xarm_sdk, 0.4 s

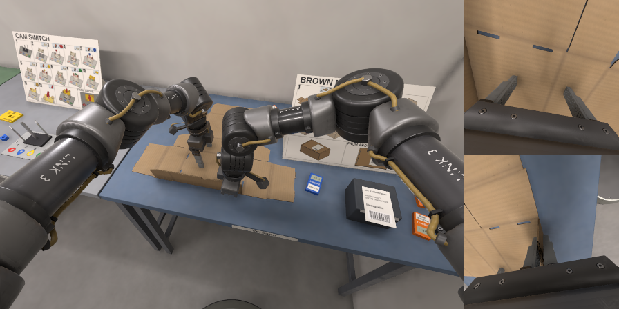R 503 13 864, 20 7 -98, -96 20 -19, 8. L 661 118 836, -2 -10 -99, 98 -19 0, 94. Base. Head 2 50. Camera 124 1 1470, 65 2 -76, 3 -100 0
right.set_servo_cartesian([502.6, 13.4, 863.5, -169.2, 5.9, -100.5])
right.set_gripper_position(63)
left.set_servo_cartesian([661.5, 117.9, 835.6, 179.9, 5.9, 79.2])
left.set_gripper_position(723)
base.move(0.0, 0.0, 0.0)
head.move(1.6, 49.8)

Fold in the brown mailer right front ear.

right.set_servo_cartesian([501.8, 13.7, 861.7, -170.3, 5.7, -100.7])
right.set_gripper_position(502)
left.set_servo_cartesian([660.7, 118.9, 822.5, 179.9, 6.2, 79.1])
left.set_gripper_position(726)
base.move(0.1, 0.0, 0.0)
